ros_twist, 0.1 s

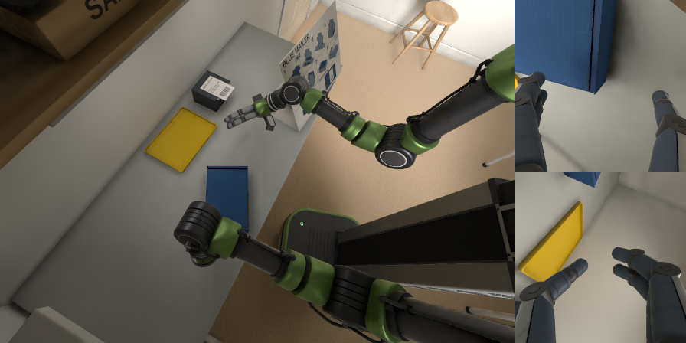R 598 -273 943, 81 54 -23, -7 48 87, 30, tips 0 -24 146, 12 23 147, -12 23 146. L 581 95 900, 7 -33 -94, -20 92 -34, 126, tips 0 75 145, 12 -74 147, -12 -74 147. Base. Camera 492 170 1617, -2 -39 -92, -98 -17 9

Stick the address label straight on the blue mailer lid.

right_twist: {linear: {x: -0.012, y: -0.089, z: -0.005}, angular: {x: 0.20, y: 0.01, z: -0.66}}
right_gripper: {position: 0.030}
right_thumb: {thumb_x: 0.000, thumb_y: 0.000, thumb_z: 0.000}
right_index: {index_x: 0.000, index_y: 0.000, index_z: 0.000}
right_middle: {middle_x: 0.000, middle_y: 0.000, middle_z: 0.000}
left_twist: {linear: {x: 0.000, y: 0.000, z: 0.000}, angular: {x: 0.00, y: 0.00, z: 0.00}}
left_gripper: {position: 0.126}
left_thumb: {thumb_x: 0.000, thumb_y: 0.000, thumb_z: 0.000}
left_index: {index_x: 0.000, index_y: 0.000, index_z: 0.000}
left_middle: {middle_x: 0.000, middle_y: 0.000, middle_z: 0.000}
cmd_vel: {linear: {x: 0.000, y: 0.000}, angular: {z: 0.00}}
